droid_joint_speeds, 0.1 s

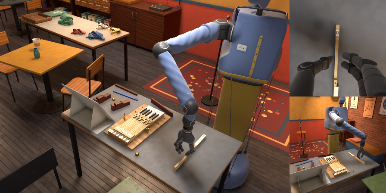R joints 87 31 -117 87 -62 -1 -110, 807 -200 84, 0 0 -100, -23 -97 0, 22, tips 0 -23 177, 15 22 178, -15 21 178. Torso joints 860. Base. Camera 1999 87 1293, -75 -37 -55, -45 89 2

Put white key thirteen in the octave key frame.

[-0.05, -0.04, -0.01, -0.07, 0.04, 0.00, -0.07, 0.85, 0.000, 0.000, 0.000, 0.000, 0.000, 0.000, 0.000, 0.000, 0.000, 0.000, 0.000, 0.000, 0.00]
